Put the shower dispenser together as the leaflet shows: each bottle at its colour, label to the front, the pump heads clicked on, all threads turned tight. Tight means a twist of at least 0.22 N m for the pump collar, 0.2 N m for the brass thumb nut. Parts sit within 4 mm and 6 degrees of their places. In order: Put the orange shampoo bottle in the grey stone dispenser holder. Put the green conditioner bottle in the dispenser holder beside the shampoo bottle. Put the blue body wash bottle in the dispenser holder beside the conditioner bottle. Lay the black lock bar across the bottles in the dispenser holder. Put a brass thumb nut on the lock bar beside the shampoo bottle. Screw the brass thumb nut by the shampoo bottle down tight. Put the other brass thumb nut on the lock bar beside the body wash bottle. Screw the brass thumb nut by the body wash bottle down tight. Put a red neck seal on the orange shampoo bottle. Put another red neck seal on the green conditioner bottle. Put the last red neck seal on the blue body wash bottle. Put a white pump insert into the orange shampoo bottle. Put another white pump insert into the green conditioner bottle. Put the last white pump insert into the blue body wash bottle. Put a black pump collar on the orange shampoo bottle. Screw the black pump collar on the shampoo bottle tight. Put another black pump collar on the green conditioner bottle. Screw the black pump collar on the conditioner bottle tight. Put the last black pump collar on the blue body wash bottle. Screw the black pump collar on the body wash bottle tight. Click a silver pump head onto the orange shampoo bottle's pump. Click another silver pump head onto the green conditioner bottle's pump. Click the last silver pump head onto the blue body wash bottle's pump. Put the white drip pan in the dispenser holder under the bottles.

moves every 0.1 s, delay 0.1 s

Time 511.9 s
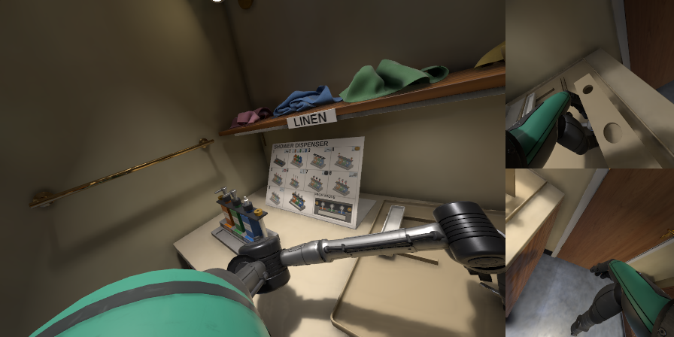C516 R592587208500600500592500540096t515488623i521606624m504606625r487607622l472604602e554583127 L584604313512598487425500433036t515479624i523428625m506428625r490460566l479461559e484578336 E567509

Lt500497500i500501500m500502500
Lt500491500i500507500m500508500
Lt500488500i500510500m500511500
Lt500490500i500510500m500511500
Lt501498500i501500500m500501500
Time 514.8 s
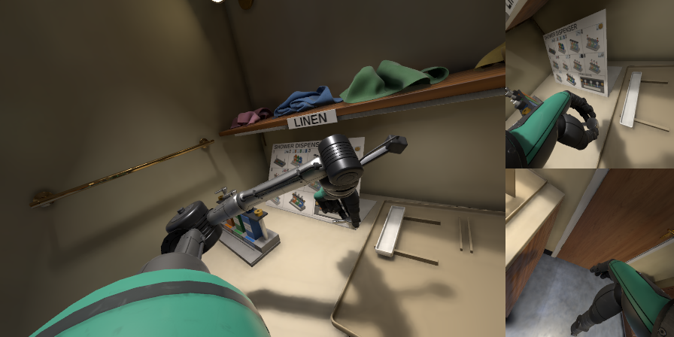C516 R592587208500600500592500540096t515488623i521606624m504606625r487607622l472604602e554583127 L534573355518598503516500401017t515468624i523436625m507436625r490457556l478458550e448548344 E567509

L451483540500468501500
L451483540500469501500e475467489
L451484540500470501500e478471488
L450484539500472501500e480464484
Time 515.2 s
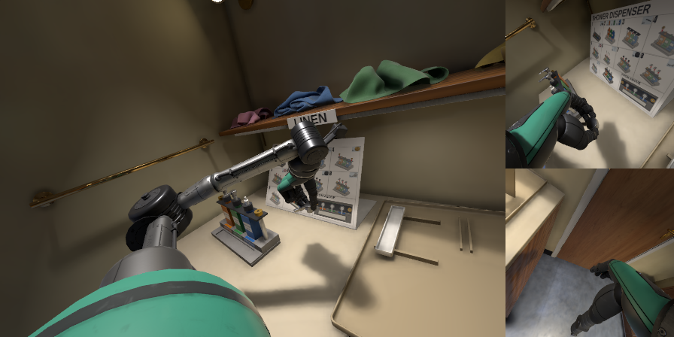C516 R592587208500600500592500540096t515488623i521606624m504606625r487607622l472604602e554583127 L511566374514598511560500420017t515468624i523436625m507436625r490457556l478458550e437534340 E567509

L450485538500473501500e482452479
L451484537500475501500e487445474
L451483536500478500500e494446472
L451484534500482500500e496458475
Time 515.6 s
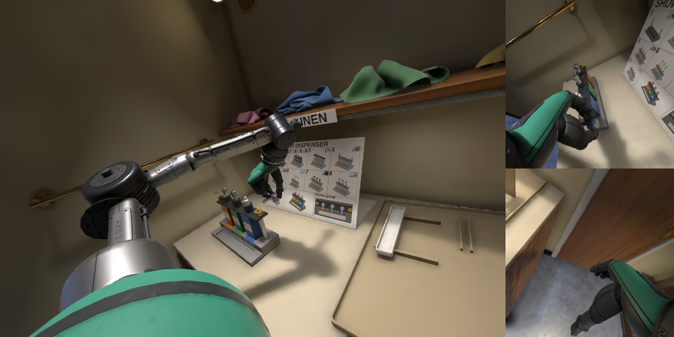C516 R592587208500600500592500540096t515488623i521606624m504606625r487607622l472604602e554583127 L493560387510598514581500441017t515468624i523436625m507436625r490457556l478458550e432514330 E567509

L451485532500485500500e494476482
L456489524500490500500
L466494514
L479497506
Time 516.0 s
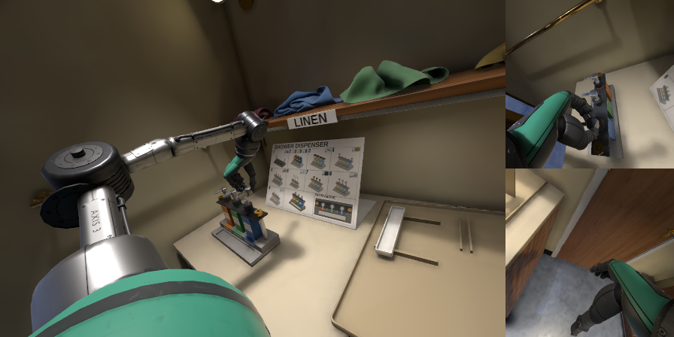C516 R592587208500600500592500540096t515488623i521606624m504606625r487607622l472604602e554583127 L476556397509598515589499454017t515468624i523436625m507436625r490457556l478458550e429508324 E567509

L490498502
hold
hold
hold
L501501499501501501500t501476490i499512496
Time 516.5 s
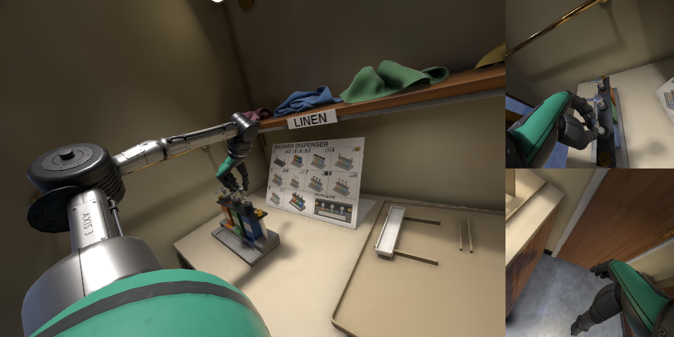C516 R592587208500600500592500540096t515488623i521606624m504606625r487607622l472604602e554583127 L473555398508598515589500454017t515468624i523436625m507436625r490457556l478458550e427507323 E567509

L503502499501504501500
L503503500500505501500
L502504500500503500500
L500506500
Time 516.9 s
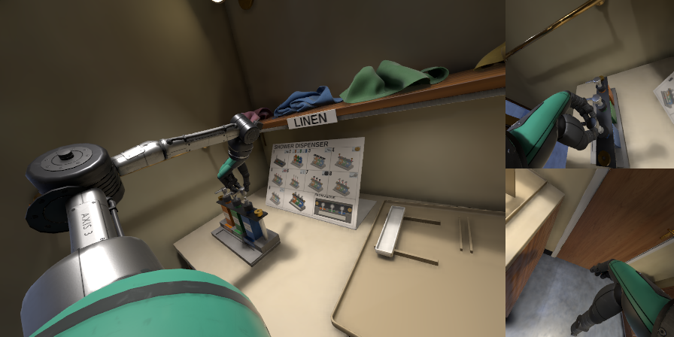C516 R592587208500600500592500540096t515488623i521606624m504606625r487607622l472604602e554583127 L474556398507599516587501450016t514468624i524437625m507436625r490457556l478458550e427508323 E567509

L500506500
L500506500
L500506500
L500506500
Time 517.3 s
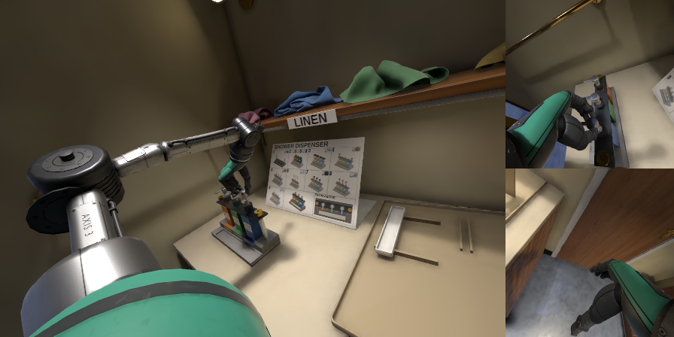C516 R592587208500600500592500540096t515488623i521606624m504606625r487607622l472604602e554583127 L474559398508598516587501450016t514468624i524437625m507436625r490457556l478458550e427508323 E567509

L500506500
L500506500
L500499500
hold
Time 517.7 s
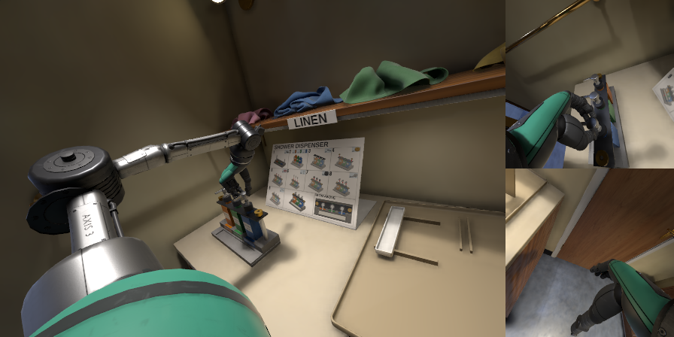C516 R592587208500600500592500540096t515488623i521606624m504606625r487607622l472604602e554583127 L474560398508598516586501450016t514468623i524437625m507436625r490457556l478458550e427508323 E567509

L500498501
hold
hold
Lt503475491
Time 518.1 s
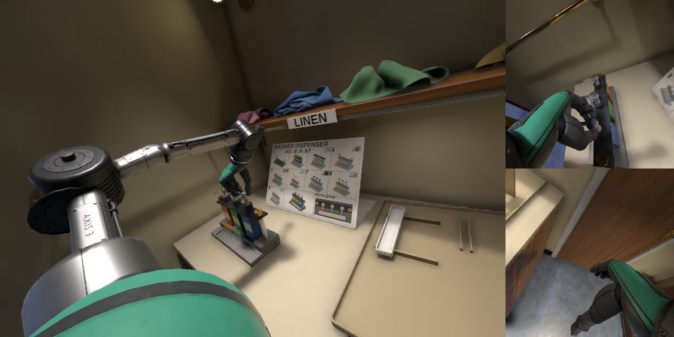C516 R592587208500600500592500540096t515488623i521606624m504606625r487607622l472604602e554583127 L474560398508598516586501450016t514468623i524437625m507436625r490457556l478458550e427508323 E567509

L500500499t504471488i497514495m499517492
L500502499t504469487m499518492
L500504500
L500507500
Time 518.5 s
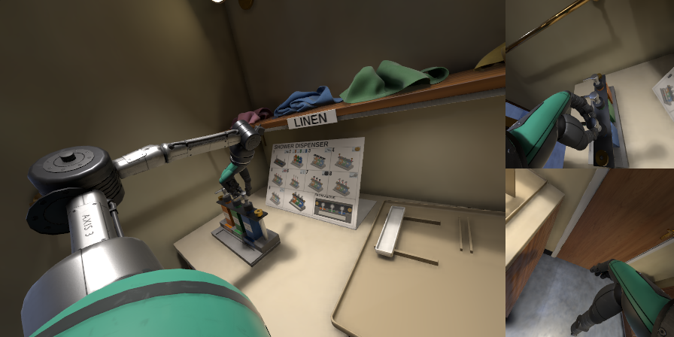C516 R592587208500600500592500540096t515488623i521606624m504606625r487607622l472604602e554583127 L474560398508598516586501450016t514468624i524437625m507436625r490457556l478458550e427508323 E567509

L500509500t504469487
L500510500
L500512500
L500512500
